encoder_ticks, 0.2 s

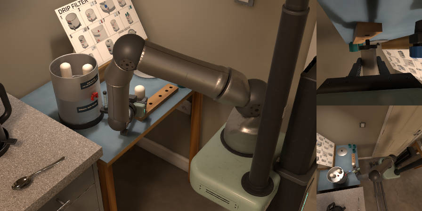R joints -35 62 -19 111 -78 59 -11, 529 -61 872, 32 -91 -28, 94 33 1, 41. Torso joints 574. Base. Camera -284 891 1809, 48 -63 -61, -80 -60 -1
1651,2755,1837,3314,1161,2721,1923,41,574,0,0,2048

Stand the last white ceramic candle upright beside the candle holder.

1652,2778,1840,3302,1161,2720,1935,1,574,0,0,2048
